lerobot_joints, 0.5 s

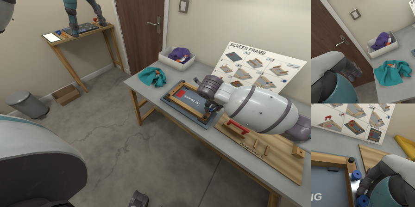R joints 94 32 -85 110 39 -110 119, 689 -85 64, 0 0 -100, 67 -75 0, 24, tips 21 36 153, 34 81 154, 9 82 155. L joints 37 79 27 119 82 -95 24, 541 517 446, 0 0 -100, -100 0 0, 119, tips 21 13 152, 30 -130 154, 6 -130 154. Torso joints 451. Base. Camera 197 35 601, 55 29 -78, 46 -89 0
{"right_j1.pos": 94.3, "right_j2.pos": 31.9, "right_j3.pos": -85.1, "right_j4.pos": 109.7, "right_j5.pos": 38.8, "right_j6.pos": -110.3, "right_j7.pos": 119.5, "right_grip.pos": 21, "right_thumb_x.pos": 21.4, "right_thumb_y.pos": 36.3, "right_thumb_z.pos": 153.2, "right_index_x.pos": 33.9, "right_index_y.pos": 80.7, "right_index_z.pos": 154.3, "right_middle_x.pos": 8.9, "right_middle_y.pos": 81.7, "right_middle_z.pos": 154.6, "left_j1.pos": 36.8, "left_j2.pos": 79.3, "left_j3.pos": 27.3, "left_j4.pos": 119.2, "left_j5.pos": 81.9, "left_j6.pos": -95.2, "left_j7.pos": 24.1, "left_grip.pos": 100, "left_thumb_x.pos": 21.4, "left_thumb_y.pos": 13.5, "left_thumb_z.pos": 151.9, "left_index_x.pos": 29.9, "left_index_y.pos": -129.6, "left_index_z.pos": 153.6, "left_middle_x.pos": 5.7, "left_middle_y.pos": -130.1, "left_middle_z.pos": 154.5, "t1.pos": 451.2, "forward.pos": 0.0, "left.pos": 0.0, "turn_left.pos": 0.0}

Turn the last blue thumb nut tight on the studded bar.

{"right_j1.pos": 99.3, "right_j2.pos": 44.4, "right_j3.pos": -91.7, "right_j4.pos": 117.2, "right_j5.pos": 36.6, "right_j6.pos": -74.6, "right_j7.pos": 79.3, "right_grip.pos": 21, "right_thumb_x.pos": 21.6, "right_thumb_y.pos": 35.8, "right_thumb_z.pos": 153.2, "right_index_x.pos": 33.8, "right_index_y.pos": 81.1, "right_index_z.pos": 154.2, "right_middle_x.pos": 8.9, "right_middle_y.pos": 81.1, "right_middle_z.pos": 154.6, "left_j1.pos": 36.8, "left_j2.pos": 79.4, "left_j3.pos": 27.3, "left_j4.pos": 119.0, "left_j5.pos": 82.0, "left_j6.pos": -95.1, "left_j7.pos": 23.9, "left_grip.pos": 100, "left_thumb_x.pos": 21.4, "left_thumb_y.pos": 13.5, "left_thumb_z.pos": 151.9, "left_index_x.pos": 29.9, "left_index_y.pos": -129.6, "left_index_z.pos": 153.6, "left_middle_x.pos": 5.7, "left_middle_y.pos": -130.1, "left_middle_z.pos": 154.5, "t1.pos": 450.8, "forward.pos": 0.2, "left.pos": 0.2, "turn_left.pos": 0.0}
